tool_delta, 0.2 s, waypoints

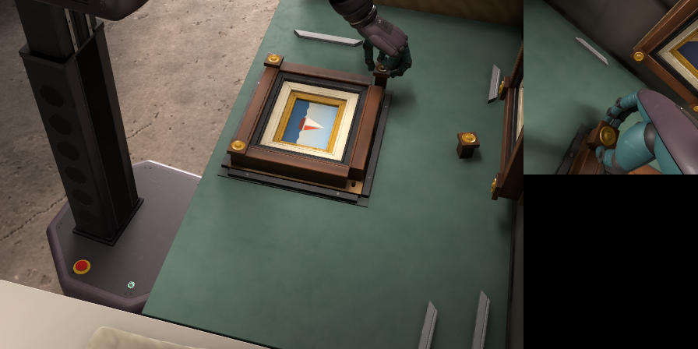R 261 957 1136, 0 100 1, 96 0 -27, 31, tips 15 23 124, 24 68 125, 7 69 125, -10 42 56, -22 42 51. Base. Camera 1043, 0 75 66, 100 0 0

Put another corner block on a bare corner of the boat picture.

R495497504503500501485t502521495i499488497m500491497r501500501l500500500 B501500500
